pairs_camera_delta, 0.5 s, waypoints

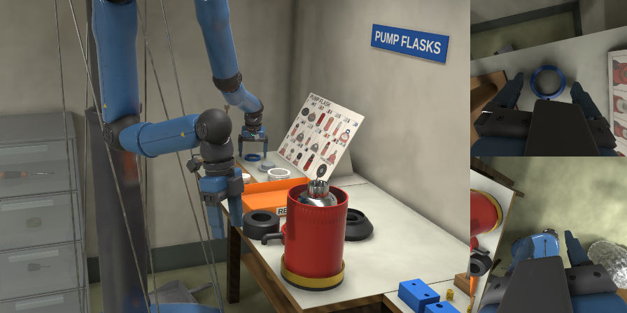R -16 153 1144, 12 96 23, -56 26 -78, 60. L 75 -14 2223, 0 83 56, 100 3 -5, 92. Base. Camera 735, 2 -94 -33

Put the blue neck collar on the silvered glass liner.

R: position x=+0 y=+0 z=+0 | L: position x=-1 y=+8 z=+3 rotation rx=-0.2 ry=-0.2 rz=+0.4 grip=-30 | base forward=+0 left=+0 turn_left=+0.0
